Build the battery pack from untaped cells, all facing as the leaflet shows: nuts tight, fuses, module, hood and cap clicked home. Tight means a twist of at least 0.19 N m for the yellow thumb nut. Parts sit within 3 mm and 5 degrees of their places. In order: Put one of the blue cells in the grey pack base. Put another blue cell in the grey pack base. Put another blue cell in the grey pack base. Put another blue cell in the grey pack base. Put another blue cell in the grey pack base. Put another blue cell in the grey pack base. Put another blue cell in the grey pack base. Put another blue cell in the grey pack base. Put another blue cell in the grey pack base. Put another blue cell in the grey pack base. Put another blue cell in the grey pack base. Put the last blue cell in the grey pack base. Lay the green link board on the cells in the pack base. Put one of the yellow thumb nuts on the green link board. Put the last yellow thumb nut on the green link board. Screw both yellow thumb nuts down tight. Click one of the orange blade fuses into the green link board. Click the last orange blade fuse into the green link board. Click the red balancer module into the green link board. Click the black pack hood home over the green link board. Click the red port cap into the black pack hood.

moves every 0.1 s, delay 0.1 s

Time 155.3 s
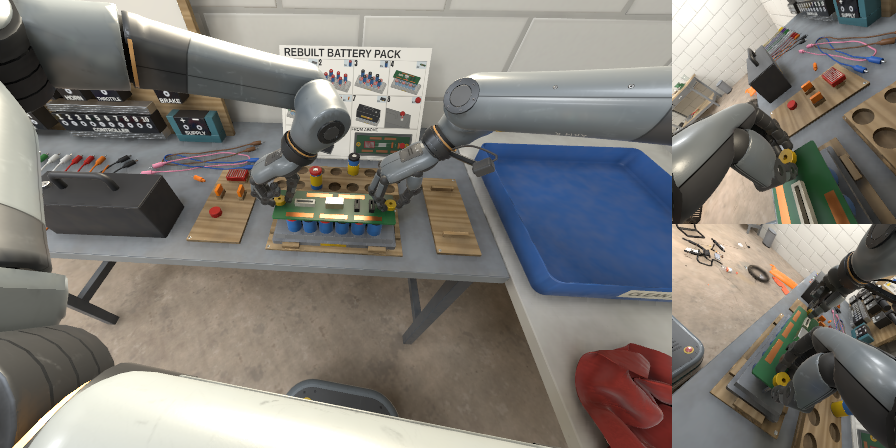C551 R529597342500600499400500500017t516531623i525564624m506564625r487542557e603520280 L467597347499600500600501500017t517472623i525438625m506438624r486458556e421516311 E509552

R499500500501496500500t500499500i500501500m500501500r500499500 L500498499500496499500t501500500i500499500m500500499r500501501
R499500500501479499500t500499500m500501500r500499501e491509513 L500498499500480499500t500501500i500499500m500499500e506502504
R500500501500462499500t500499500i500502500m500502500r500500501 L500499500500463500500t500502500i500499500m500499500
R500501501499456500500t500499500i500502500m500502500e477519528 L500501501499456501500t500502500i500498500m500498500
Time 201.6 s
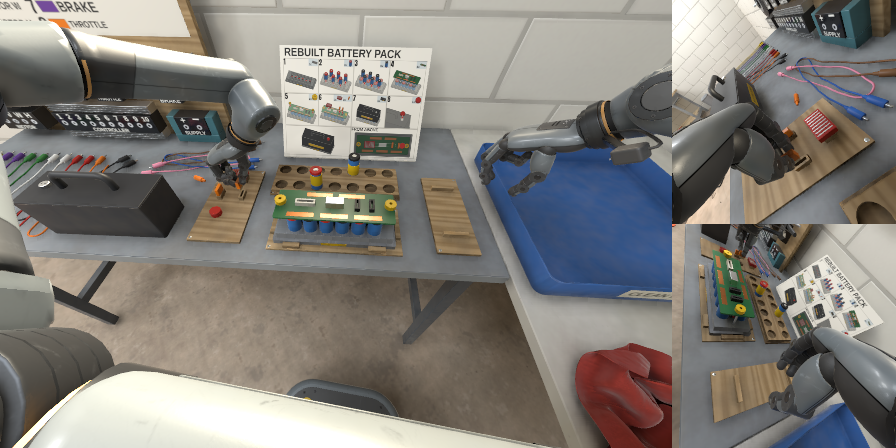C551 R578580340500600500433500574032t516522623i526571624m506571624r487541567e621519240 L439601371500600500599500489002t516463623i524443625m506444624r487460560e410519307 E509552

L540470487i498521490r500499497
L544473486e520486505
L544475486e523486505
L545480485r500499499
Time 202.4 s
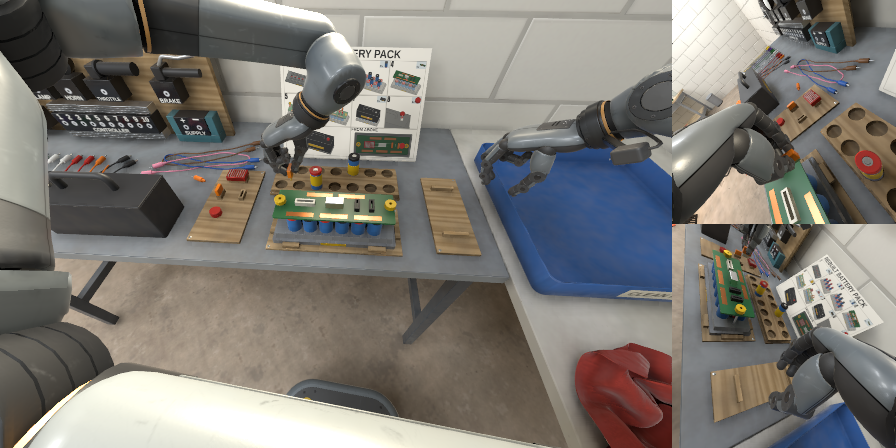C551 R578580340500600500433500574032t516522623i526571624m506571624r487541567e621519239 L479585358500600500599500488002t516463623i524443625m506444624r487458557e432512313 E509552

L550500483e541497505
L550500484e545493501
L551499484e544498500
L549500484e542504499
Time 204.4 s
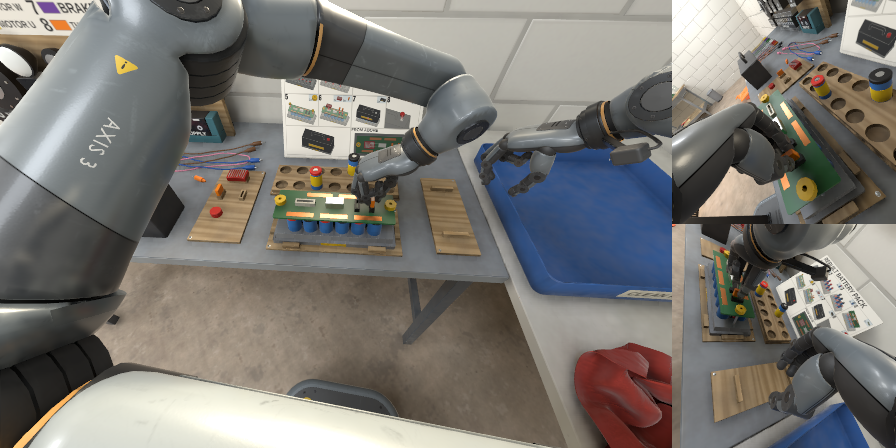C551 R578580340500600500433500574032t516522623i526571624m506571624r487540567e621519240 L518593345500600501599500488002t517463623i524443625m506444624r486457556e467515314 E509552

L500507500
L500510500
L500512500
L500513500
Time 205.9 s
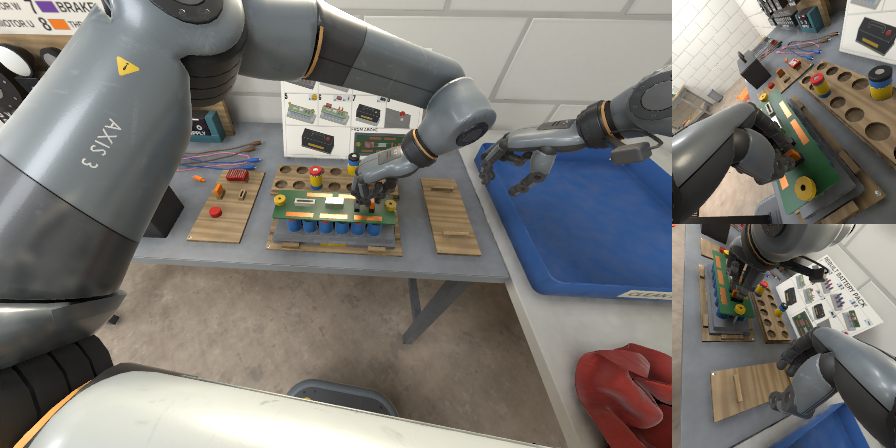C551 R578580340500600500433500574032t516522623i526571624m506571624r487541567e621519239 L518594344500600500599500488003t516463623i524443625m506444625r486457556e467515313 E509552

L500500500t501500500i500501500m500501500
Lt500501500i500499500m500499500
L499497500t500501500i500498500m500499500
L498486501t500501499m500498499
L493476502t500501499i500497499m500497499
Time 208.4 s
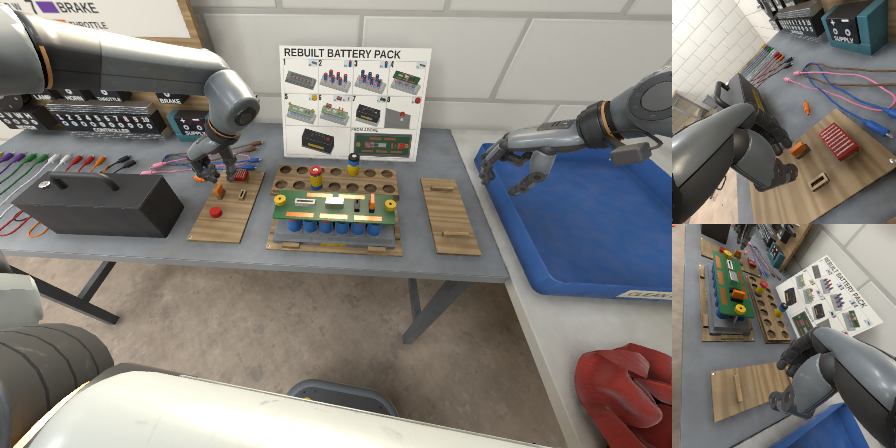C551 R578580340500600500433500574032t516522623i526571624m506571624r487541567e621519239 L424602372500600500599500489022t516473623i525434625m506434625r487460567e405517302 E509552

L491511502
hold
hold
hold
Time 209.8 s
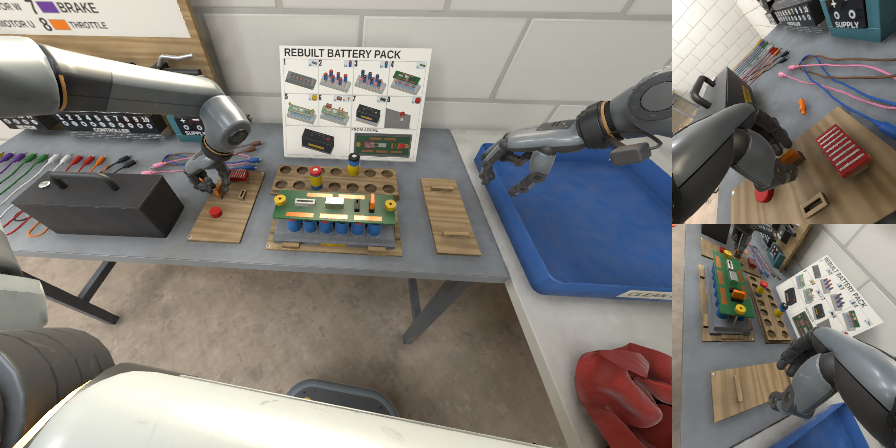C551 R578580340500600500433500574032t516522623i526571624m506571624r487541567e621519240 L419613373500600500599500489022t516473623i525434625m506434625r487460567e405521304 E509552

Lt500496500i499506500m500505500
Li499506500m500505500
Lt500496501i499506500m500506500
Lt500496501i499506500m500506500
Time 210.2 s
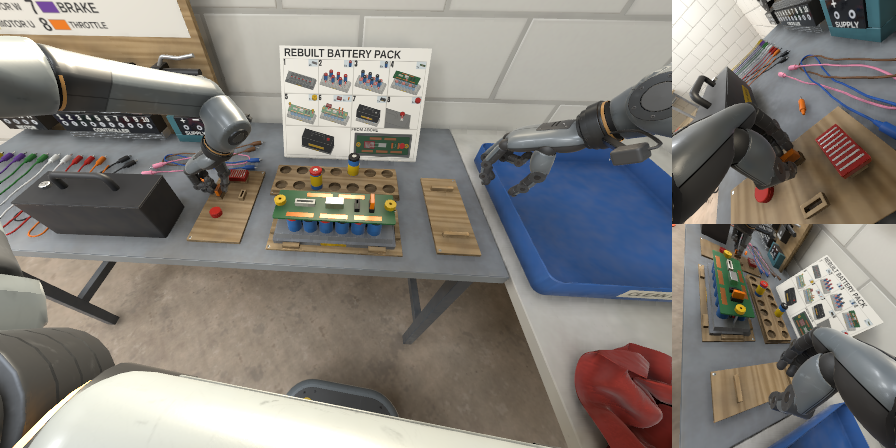C551 R578580340500600500433500574032t516522623i526571624m506571624r487541567e621519239 L419613373500600500599500489013t517469623i525440625m506439625r487460567e405521304 E509552

Lt500495500i499507500m500506500
Lt500493499i499506499m500506499
Lt501491497i500505498m500503498
Lt503477492i499512495m500509495r500500498
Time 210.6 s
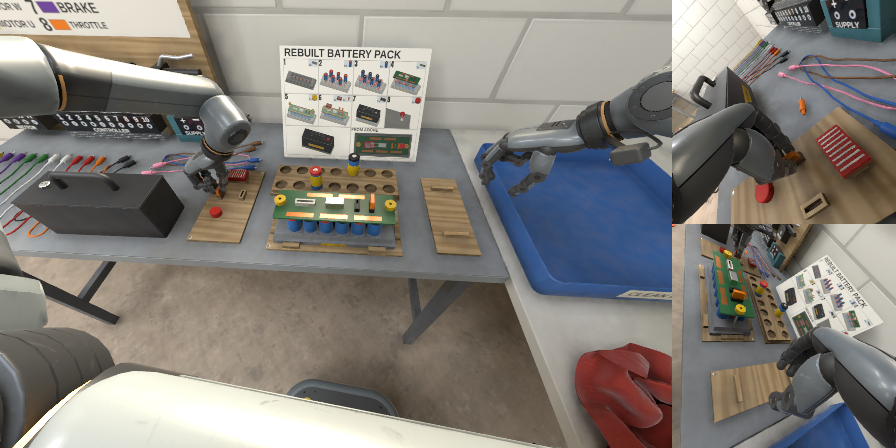C551 R578580340500600500433500574032t516522623i526571624m506571624r487541567e621519240 L419613373500600500599500489005t516466624i524444625m506445625r487460567e405521304 E509552

Lt505465483i499518491m500515491r500500497
L500498500t506463481i498521490m500517490r500500497
L500487500t506463481i498522490m500518490r500500497
L503475499r500500497
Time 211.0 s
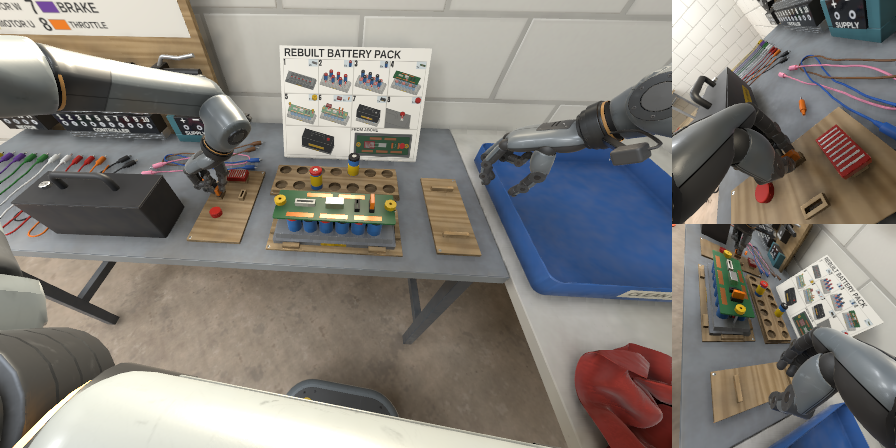C551 R578581340500600500433500574032t516522623i526571624m506571624r487540567e621519239 L419612373500600500599500489002t516463623i524444625m506445624r487460563e405521304 E509552

L516469495r500500497
L530470490r500500497
L541475487e514486503
L546479486i498522489m500518489r500499497
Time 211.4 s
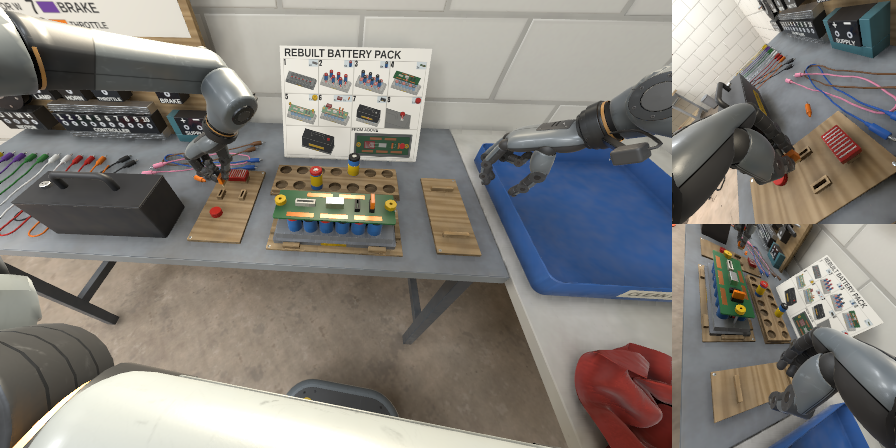C551 R578580340500600500433500574032t516522623i526571624m506571624r487540567e621519240 L431598369500600501599500489002t516464623i524444625m506445625r487460559e407514302 E509552

L548480486
L548481485
L548482485r500499499
L548483485499501500500
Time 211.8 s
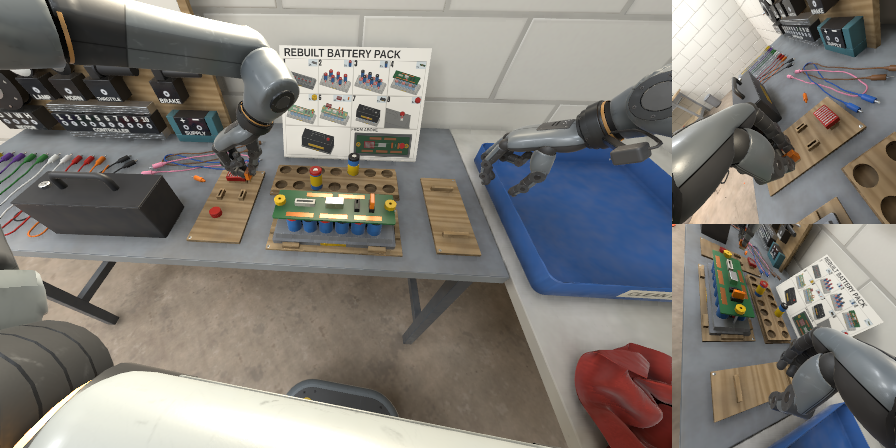C551 R578580340500600500433500574032t516522623i526571624m506571624r487541567e621519240 L450590364500600501599500489002t516464623i524445625m506445624r487459557e413511304 E509552

L549486485e529491509
L550490485
L551493484
L550495484
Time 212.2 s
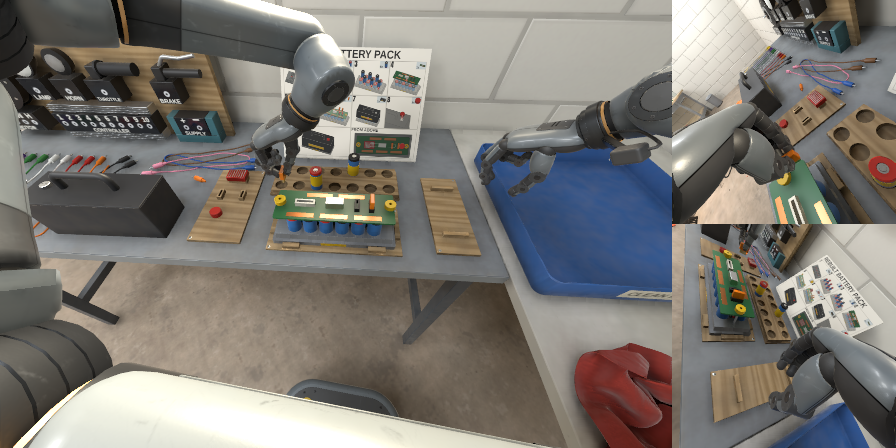C551 R578581340500600500433500574032t516522623i526571624m506571624r487540567e621519240 L472585357500600500599500488002t516464623i524445625m506445624r487458557e426508309 E509552

L550496485
L550496485
L551496484e541501503
L550497484e544497498
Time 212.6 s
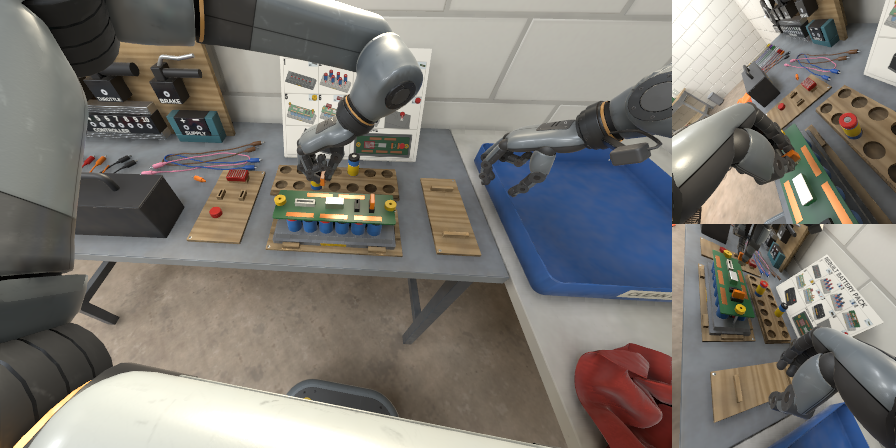C551 R578580340500600500433500574032t516522623i526571624m506571624r487540567e621519239 L497583349500600500599500488002t516464623i524445625m506445624r487458557e447508313 E509552

L540502488500501500500e538497496
L528509491e527502498
L514517496
L503520499
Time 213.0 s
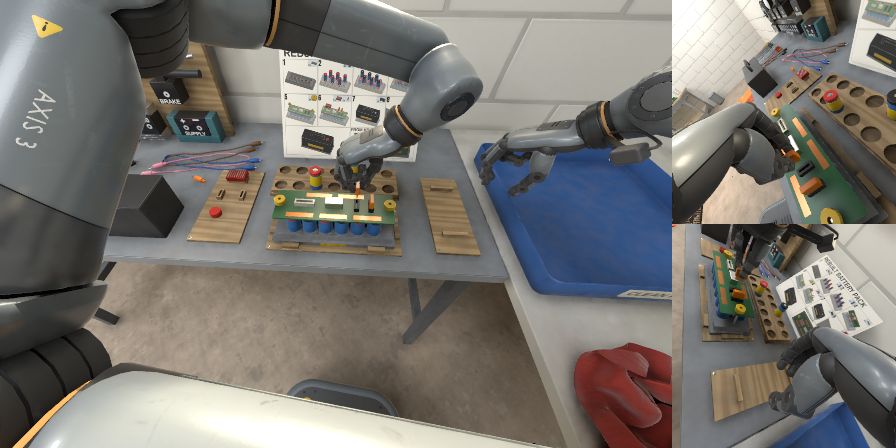C551 R578581340500600500433500574032t516522623i526571624m506571624r487540567e621519240 L510585345499600500599501487002t516464623i524445625m506445624r487458557e458508312 E509552

L499513500
hold
hold
hold
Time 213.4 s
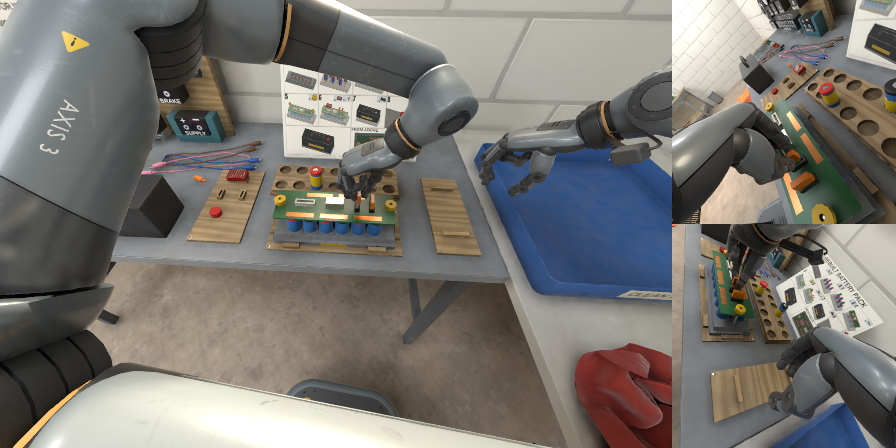C551 R578581340500600500433500574032t516522623i526571624m506571624r487541567e621519240 L510590345500600500599500487002t516464623i524445625m506445624r487458557e460511313 E509552

L499504500
L498508501
L498509500
L499508500
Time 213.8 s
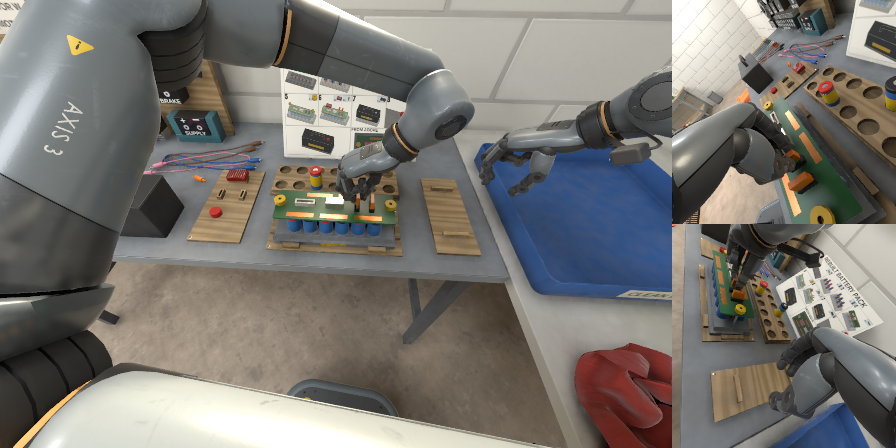C551 R578581340500600500433500574032t516522623i526571624m506571624r487540567e621519239 L510592345500600500599500487002t516464623i524445625m506445624r487458557e460512313 E509552

L500506500
hold
L500504500
hold
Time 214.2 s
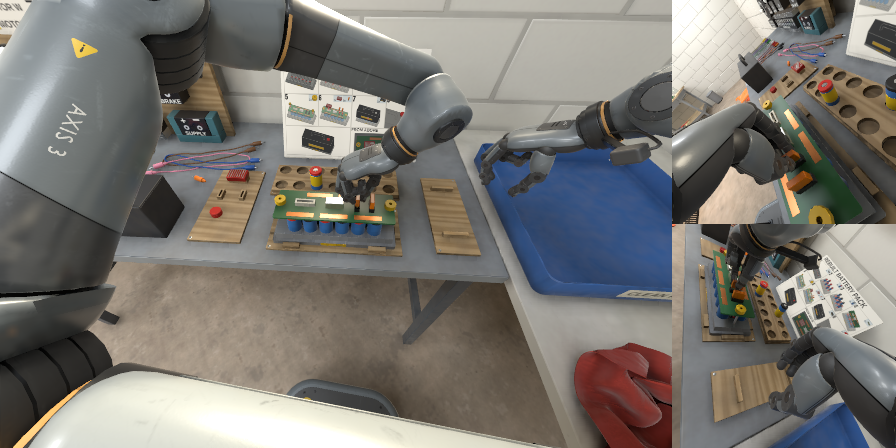C551 R578581340500600500433500574032t516522623i526571624m506571624r487540567e621519240 L510593345500600500599500487002t516464623i524445625m506445624r487458557e460512314 E509552

hold
L500507500
L500510500
L500512500
L500513500
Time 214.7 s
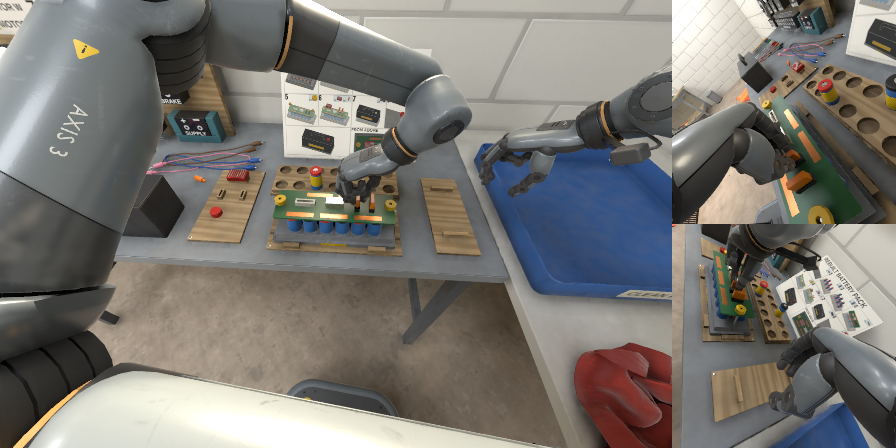C551 R578580340500600500433500574032t516522623i526571624m506571624r487540567e621519240 L510594346500600500599500488002t516464623i524445625m506445624r487458557e460513315 E509552

hold
hold
L500506501
L500503501
L500500501
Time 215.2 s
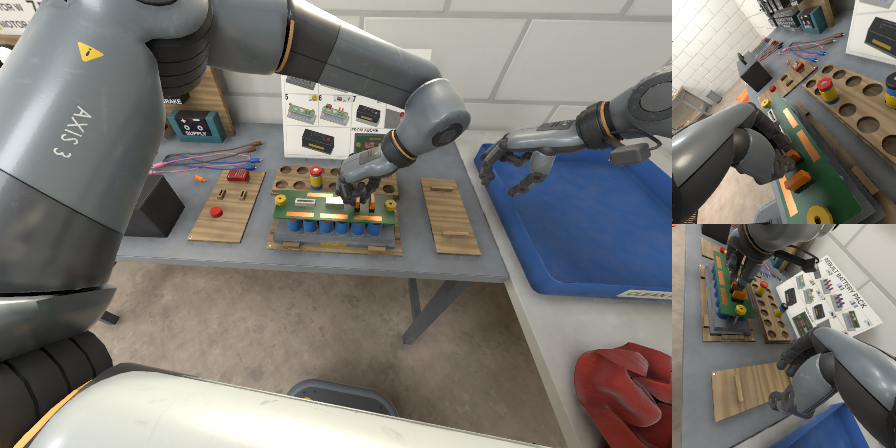C551 R578580340500600500433500574032t516522623i526571624m506571624r487541567e621519240 L510594346500600501599500488002t516464623i524445625m506445624r487458557e460513315 E509552

L500497500
L500497500
hold
L500497500
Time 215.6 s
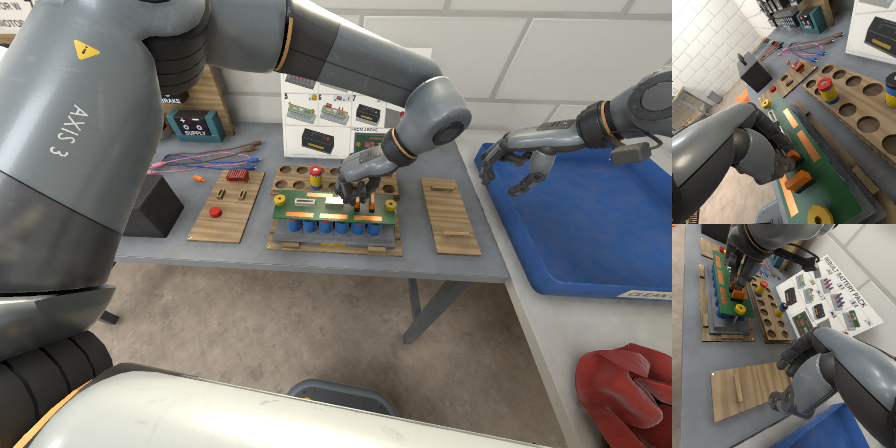C551 R578580340500600500433500574032t516522623i526571624m506571624r487540567e621519239 L510594345500600500599500487002t516464623i524445625m506445624r487458557e460513314 E509552

hold
Lt504471487i499516493m500514493r500499500
L500499500t501490497i500506498m500505498r500499500
L500500500t500501500i500499500m500499500r500501500
Lt500501500i500499500r500501500
L500498500t500501499i500499499m500499499
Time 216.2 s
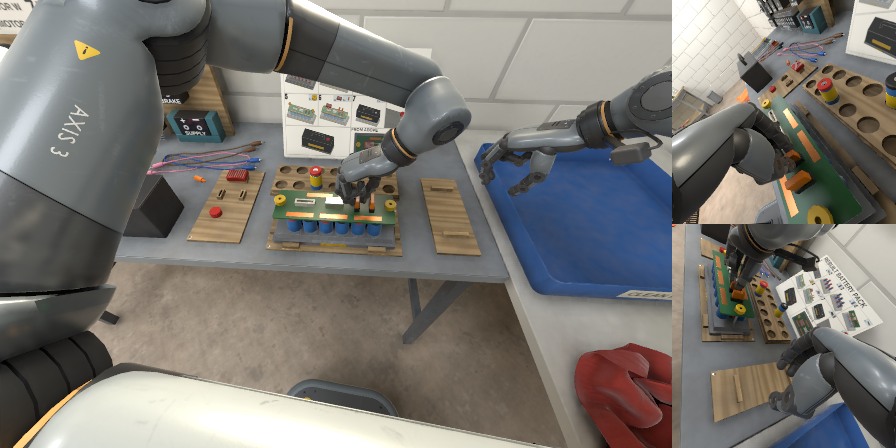C551 R578580340500600500433500574032t516522623i526571624m506571624r487541567e621519240 L510594345500600500599500487006t516466624i524443625m506443625r487458557e460513314 E509552

L500490500t500502499i500498499m500498499
L500483500t500504500i501495500m500496500r500500502
L500487499t501503500m500496500r500501505
Lt501500500i500498500m500498500r500502506
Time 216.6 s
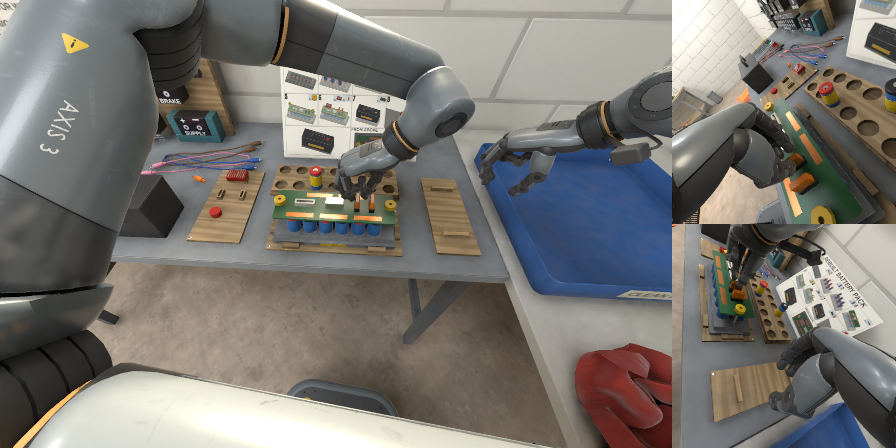C551 R578581340500600500433500574032t516522623i526571624m506571624r487541567e621519239 L510589345500600500599500487013t516469623i525439625m506440625r487458558e459511313 E509552

Lt501499500r500501506
Lr500500505
L498500501500501500500t500503500i500497500m500496500
L489495505500505500500t500509500i501491500m500491500r500500502
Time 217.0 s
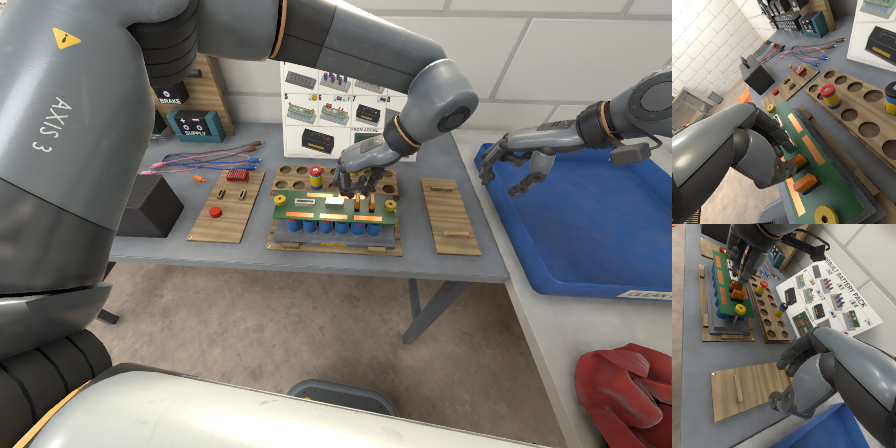C551 R578581340500600500433500574032t516522623i526571624m506571624r487541567e621519239 L510588345500600500599500487013t517468623i525438625m506439624r487460565e459511313 E509552

L478491511500511500500t500514500i501486500m500486500
L465495519500517499500t500515500i501485500m500485500e466486495
L456502523500522499500m500490500
L452506525500524500500
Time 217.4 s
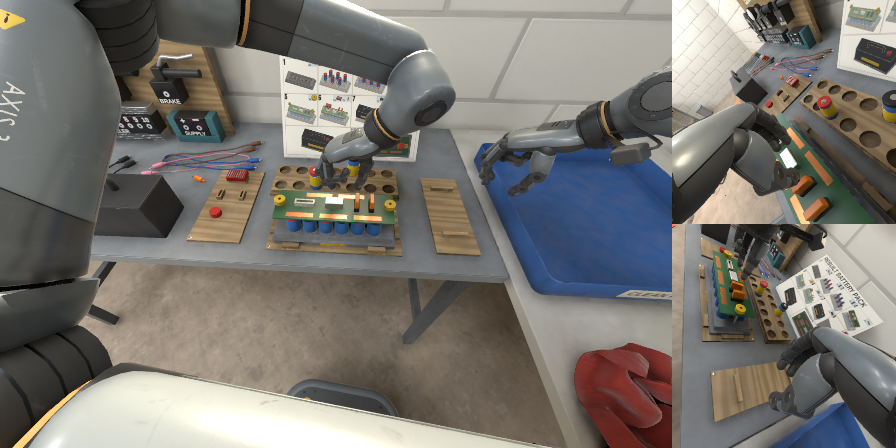C551 R578581340499600500433500574032t516522623i526571624m506571624r487541567e621519240 L501586350500600500596500472040t517482623i526425625m506425624r487460566e449507312 E509552

L452509525500525500500
L452510525500525500500
L453510525501524500500
L452510525501524500500e454505482
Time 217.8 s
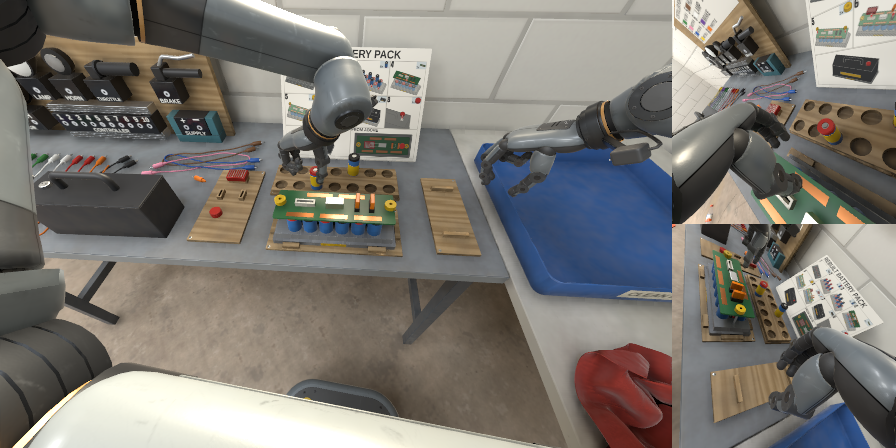C551 R578581340500600500433500574032t516522623i526571624m506571624r487540567e621519239 L477591363500600499575500434050t517487623i527420625m506420624r487460566e422506306 E509552

L453511524500524500500e456507480
L454512525500525499500e457512480
L454514525501525499500
L454516524501524500500
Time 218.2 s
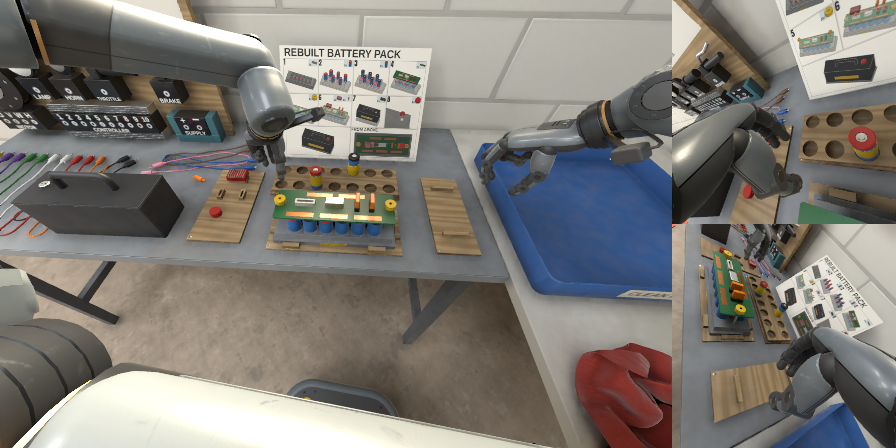C551 R578580340500600500433500574032t516522623i526571624m506571624r487541567e621519240 L459595372500600499550499413050t517487623i527420625m506420624r487460567e408509300 E509552

L454517525500524500500
L455517525500524499500
L456517524501523498500
L465517519502518499500
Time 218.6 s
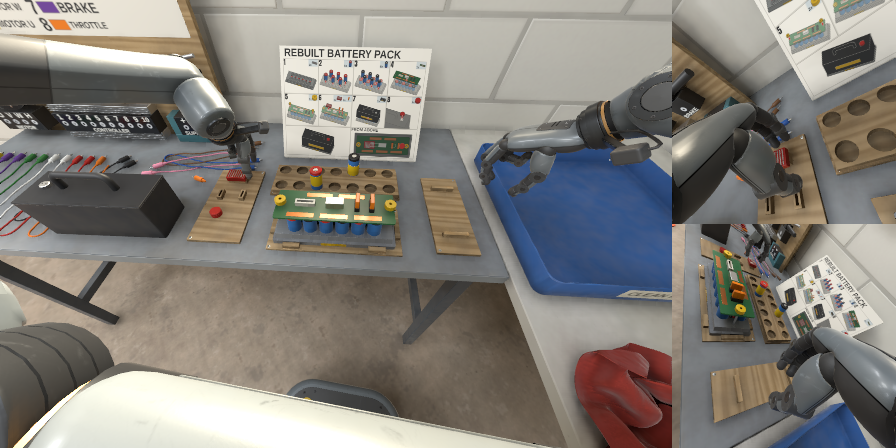C551 R578581340500600500433500574032t516522623i526571624m506571624r487541567e621519240 L439603383499600499514499401050t517487623i527420625m506420624r487460567e395518293 E509552

L475517514502512500500
L489510507
L498503503500501499500
hold
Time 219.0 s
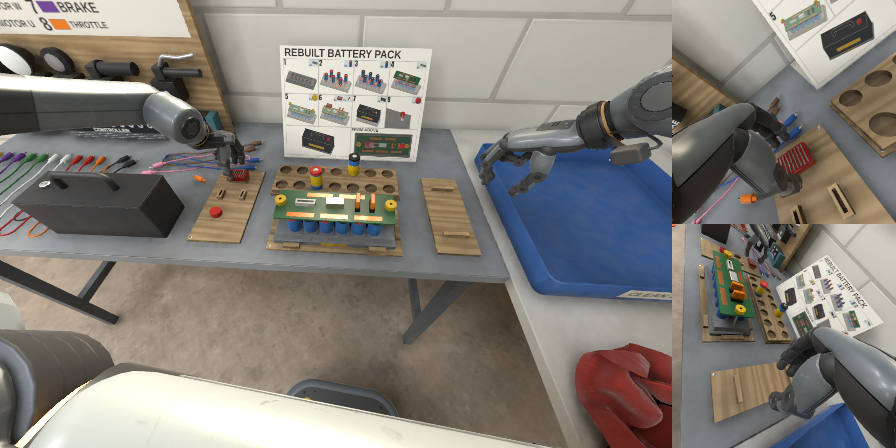C551 R578580340500600500433500574032t516522623i526571624m506571624r487541567e621519239 L427609389499600500495500400050t517487623i527420625m506420624r487460567e392524292 E509552

L500500500
L500501500
L500506499
L500511498
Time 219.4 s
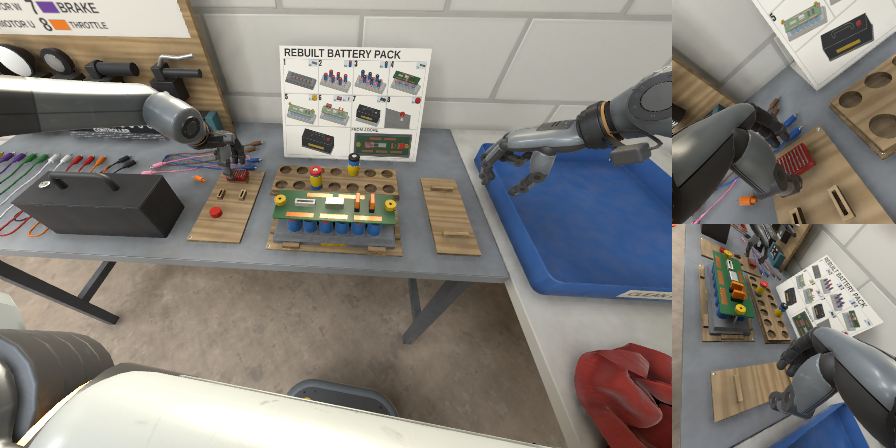C551 R578580340500600500433500574032t516522623i526571624m506571624r487541567e621519240 L428610389500600500495500400050t517487623i527420625m506420624r487460567e391525292 E509552

L500513499
L500512500e504500505
L500507500
L501501500
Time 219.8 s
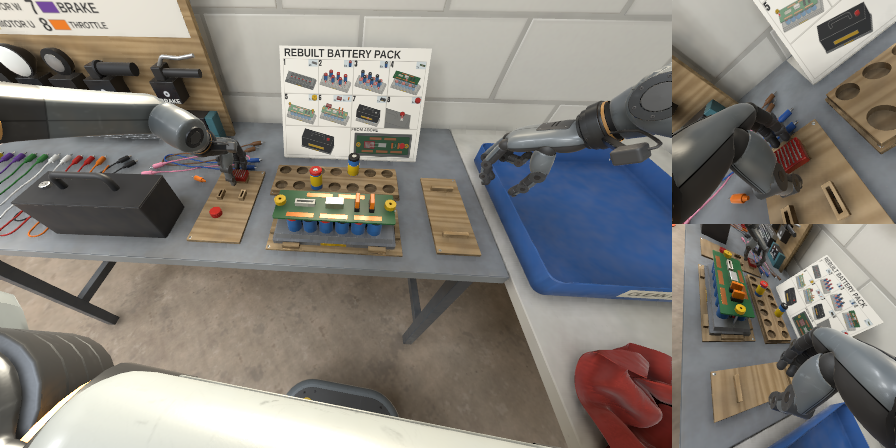C551 R578580340500600500433500574032t516522623i526571624m506571624r487541567e621519240 L427615388500600500495500400050t517487623i527420625m506420624r487460567e392525294 E509552

hold
hold
Lt500496500i500503500m500503500
Lt500494500i500505500m500505500
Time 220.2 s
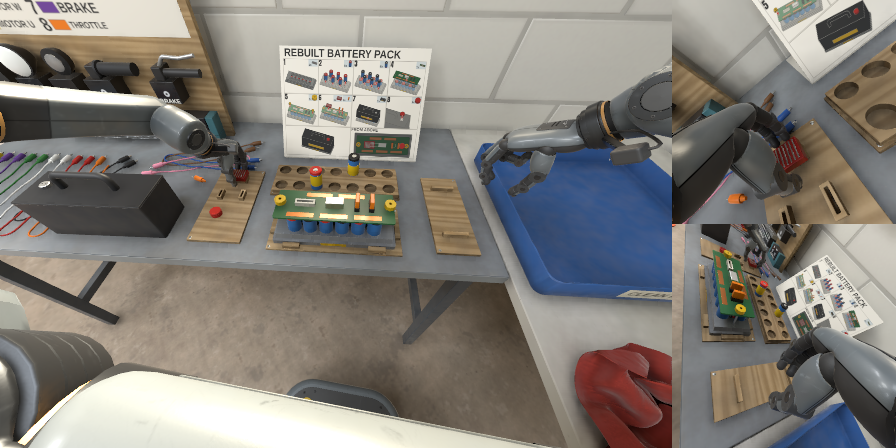C551 R578580340500600500433500574032t516522623i526571624m506571624r487541567e621519240 L428615388500600500495500400049t517486623i527421625m506420624r487460567e393525294 E509552

Li500505500m500505500
Lt500496500i500505500m500505500
Lt500496500i500505500m500505500
Li500505500m500505500
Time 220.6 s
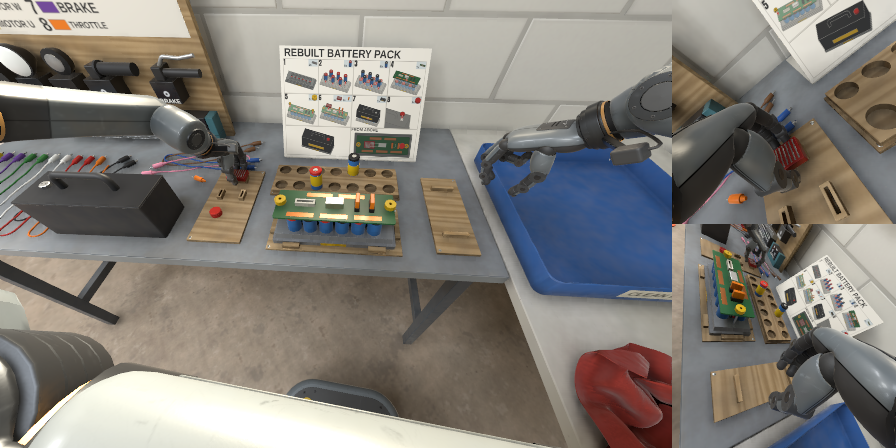C551 R578580340500600500433500574032t516522623i526571624m506571624r487541567e621519240 L428615388500600500495500400038t517481623i526426625m506426624r487460567e393525294 E509552

Lt500497500i500505500m500505500
Lt500501500i500501500m500501500
Lt501486497i499507498m500506498r500500499
Lt503472492i499513496m500512495r500500497
L500498499t504463486i499518494m500517493
L500487499t504465487m500517493r500500497
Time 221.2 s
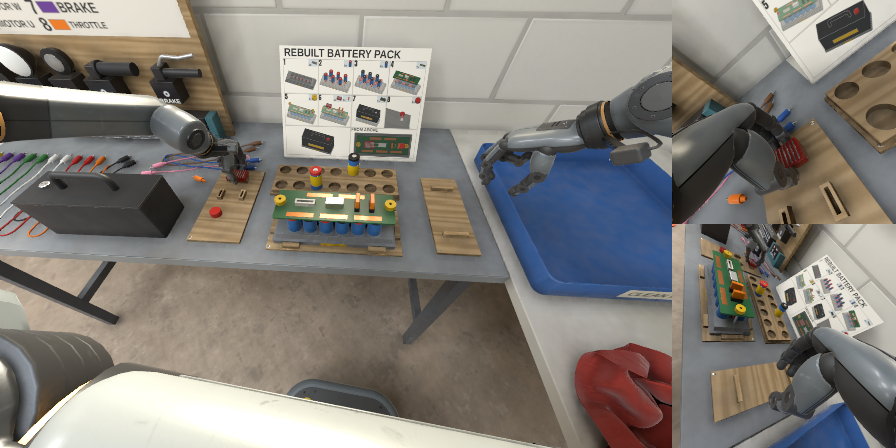C551 R578580340500600500433500574032t516522623i526571624m506571624r487540567e621519239 L428615388500600500495500400030t517477623i526430624m506430624r487460565e393525294 E509552

L503475498t504464487i498520494m500519493r500500497
L517471488r500500497
L530474476t505464486r500500497
L537476471
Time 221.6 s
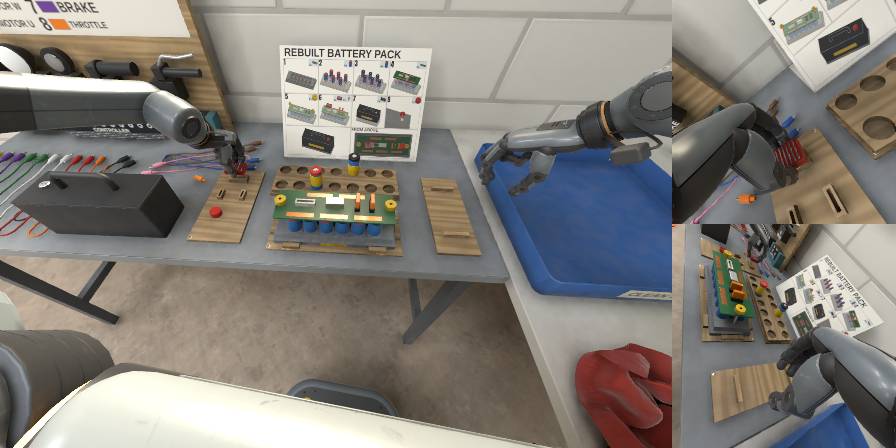C551 R578580340500600500433500574032t516522623i526571624m506571624r487541567e621519239 L431607386500600500495500400030t516477623i526431624m506430624r487460561e391523290 E509552

L539478470r500499497
L540479469499501500500e502487494
L539479469
L540480469r500499499
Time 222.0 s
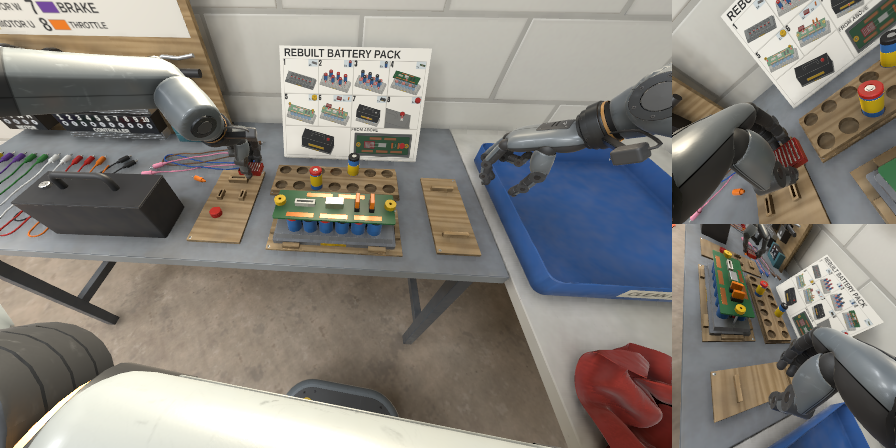C551 R578581340500600500433500574032t516522623i526571624m506571624r487541567e621519240 L450596372500600500494500400030t516477623i526431624m506430624r487459558e391516286 E509552

L540482469
L542487468
L542492467500501501500e516485510
L541496468e520484512
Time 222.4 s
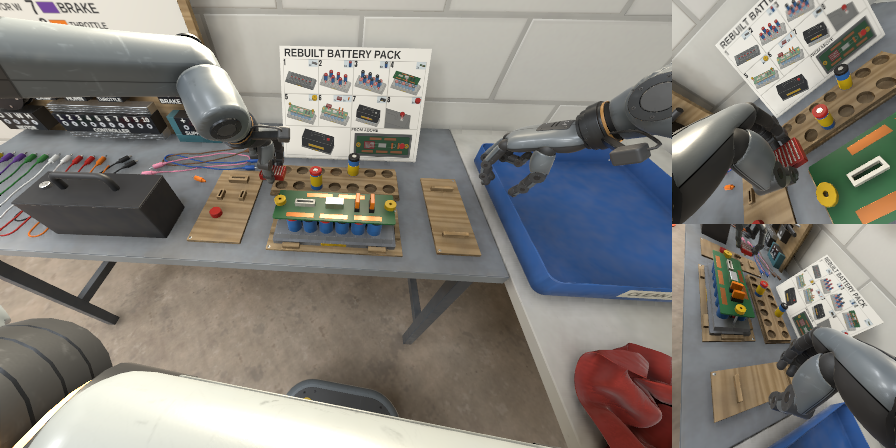C551 R578581340500600500433500574032t516522623i526571624m506571624r487541567e621519240 L468589358500600500494500400030t516477623i526431624m506430624r487458557e396511288 E509552

L536499471e521487513
L525508480e517492512
L512515491e512498511
L503512497e505501506
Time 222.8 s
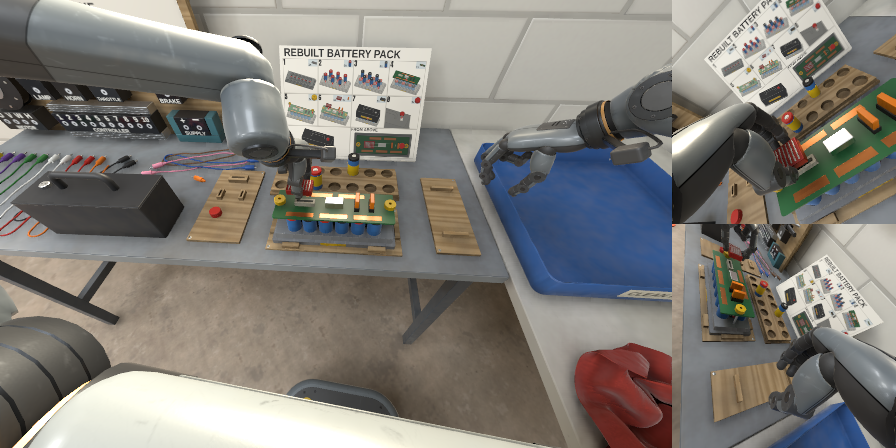C551 R578580340500600500433500574032t516522623i526571624m506571624r487540567e621519240 L480589348499600501494501400030t516477623i526431624m506430624r487458557e402507292 E509552

L500504500499500499500
hold
hold
L500503500500499500500
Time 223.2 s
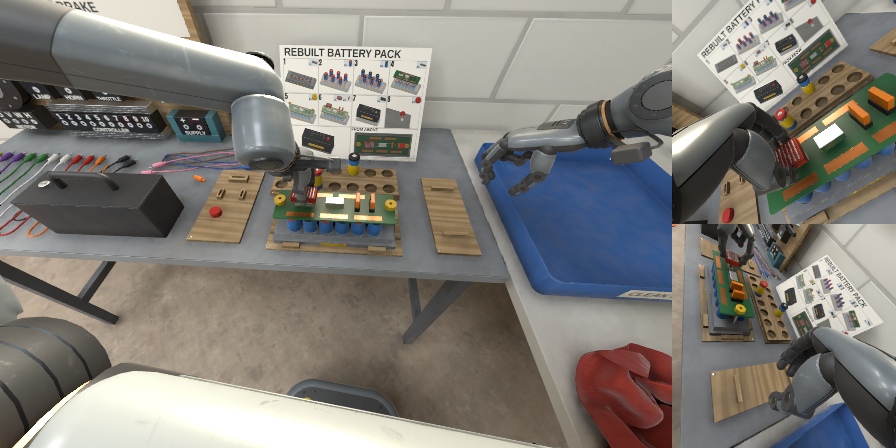C551 R578580340500600500433500574032t516522623i526571624m506571624r487541567e621519239 L482592347500600500493500400030t516477623i526431624m506430624r487458557e404507294 E509552

L499506501499498499500
L499507501
L499507500
L499506500t507463486r500499499
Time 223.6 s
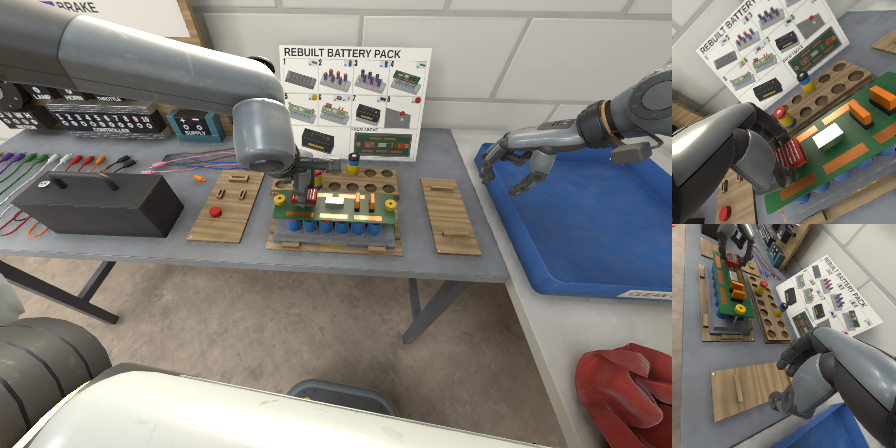C551 R578580340500600500433500574032t516522623i526571624m506571624r487541567e621519240 L481594347501600499495499400030t516477623i526431624m506430624r487458557e404508295 E509552

hold
hold
L500507500
L500509500
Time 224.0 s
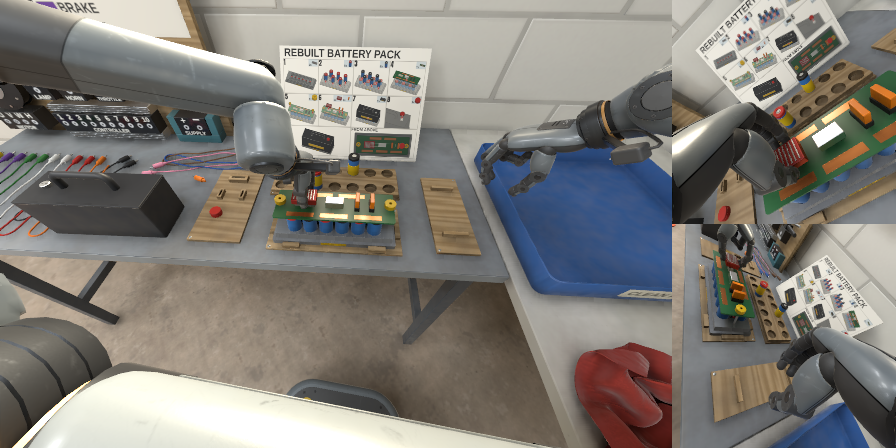C551 R578580340500600500433500574032t516522623i526571624m506571624r487541567e621519240 L481595348501600499495499400030t517477623i526431624m506431624r486457556e404508295 E509552

L500510499
L499512499
Lt504463486
hold
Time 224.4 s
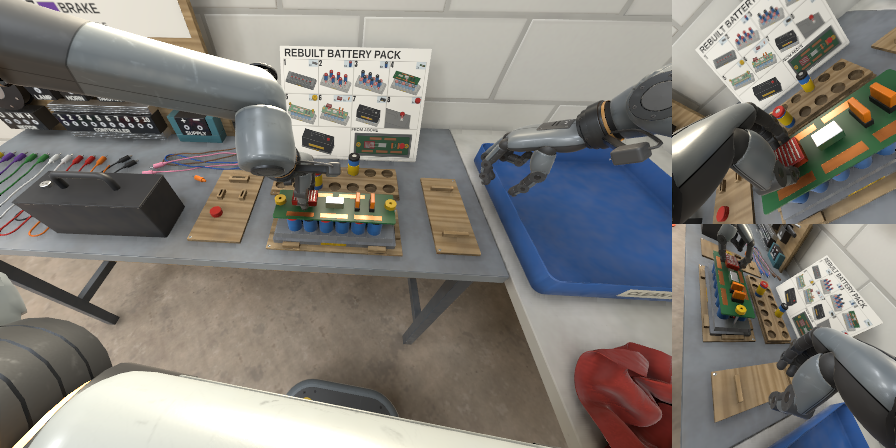C551 R578580340500600500433500574032t516522623i526571624m506571624r487541567e621519240 L481596348501600500495500400029t517477623i526431624m506431624r486457556e404508296 E509552

hold
L499505500
L500502500
L500499500
L500497499
